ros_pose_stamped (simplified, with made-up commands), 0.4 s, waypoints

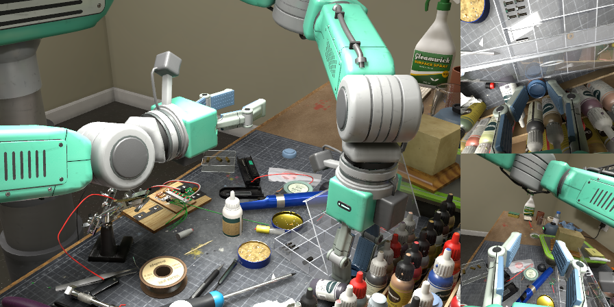R 415 157 195, 0 100 0, 100 0 0, 48. L 624 140 34, 0 0 -100, 10 99 0, 30. Base. Camera 838 -309 440, -62 64 -46, 72 69 0
right_pose: {position: {x: 0.4151, y: 0.1573, z: 0.1955}, orientation: {x: -0.499, y: -0.501, z: -0.500, w: 0.500}}
right_gripper: {position: 0.0479}
left_pose: {position: {x: 0.6240, y: 0.1395, z: 0.0337}, orientation: {x: -0.050, y: -0.999, z: 0.001, w: 0.001}}
left_gripper: {position: 0.0299}
base: {forward: 0.0000, left: 0.0000, turn_left: 0.000}

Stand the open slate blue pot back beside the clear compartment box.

left_pose: {position: {x: 0.6157, y: 0.1451, z: 0.1695}, orientation: {x: -0.050, y: -0.999, z: 0.001, w: 0.001}}
